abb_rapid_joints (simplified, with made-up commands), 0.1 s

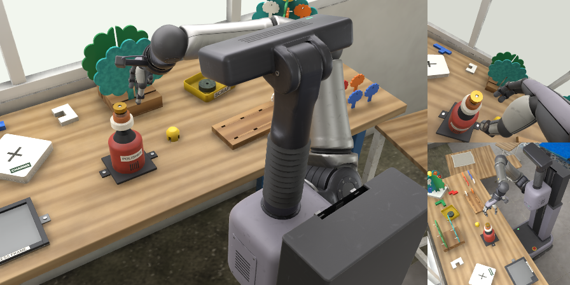R joints 149 22 68 97 -75 -74 97, 478 42 244, 12 28 -95, 93 -37 1, 46, tips 12 10 105, 20 69 105, 5 68 105, -8 34 55. Torso joints 604. Base. Camera -339 426 853, 61 -45 -65, -59 -81 0
MoveAbsJ [148.7,21.6,68.3,96.7,-75.0,-73.8,97.2], v10, fine, tool0;
g_MoveTo 45.6;
Set_thumb [12.4,10.3,104.5];
Set_index [20.3,68.5,105.4];
Set_middle [4.9,68.5,105.4];
Set_ring [-8.2,33.6,55.4];
Set_torso [603.8];
Set_base [0.0,0.0,0.0];

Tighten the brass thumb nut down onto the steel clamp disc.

MoveAbsJ [151.7,23.6,67.5,100.9,-74.6,-73.9,106.2], v200, fine, tool0;
g_MoveTo 45.9;
Set_thumb [12.5,10.2,104.5];
Set_index [20.8,68.2,105.4];
Set_middle [4.9,68.7,105.5];
Set_ring [-8.2,33.6,54.7];
Set_base [0.1,0.1,0.0];
